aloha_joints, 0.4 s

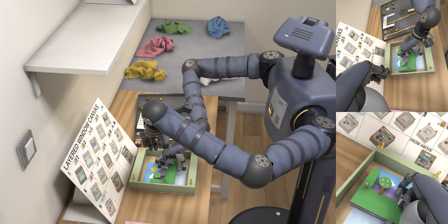R joints 81 24 -106 111 32 -78 121, 515 -17 32, 9 22 -97, 96 -27 3, 30, tips 16 15 107, 16 78 108, 6 43 74, -10 40 65, -22 39 59. L joints 101 36 -78 71 113 -96 -35, 561 187 311, -17 20 -97, -19 95 23, 96, tips 15 12 123, 21 -106 124, 4 -106 125, -13 -107 122, -28 -104 102. Torso joints 658. Base. Camera 653 1139 1165, -9 -81 -59, -99 13 -2
[1.763, 0.637, -1.369, 1.239, 1.975, -1.668, -0.613, 1.00, 0.015, 0.012, 0.123, 0.021, -0.106, 0.124, 0.004, -0.106, 0.125, -0.013, -0.107, 0.122, -0.028, -0.104, 0.102, 1.407, 0.423, -1.856, 1.936, 0.564, -1.355, 2.107, 0.32, 0.016, 0.015, 0.107, 0.016, 0.078, 0.108, 0.006, 0.043, 0.074, -0.010, 0.040, 0.065, -0.022, 0.039, 0.059, 0.658, 0.000, 0.000, 0.000]

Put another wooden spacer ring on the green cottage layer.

[1.761, 0.637, -1.369, 1.240, 1.974, -1.667, -0.613, 1.00, 0.015, 0.012, 0.123, 0.021, -0.106, 0.124, 0.004, -0.106, 0.125, -0.013, -0.107, 0.122, -0.028, -0.104, 0.102, 1.502, 0.437, -1.816, 1.991, 0.673, -1.396, 2.083, 0.32, 0.015, 0.014, 0.107, 0.016, 0.078, 0.108, 0.007, 0.043, 0.074, -0.010, 0.040, 0.066, -0.022, 0.039, 0.059, 0.659, 0.000, 0.000, 0.000]
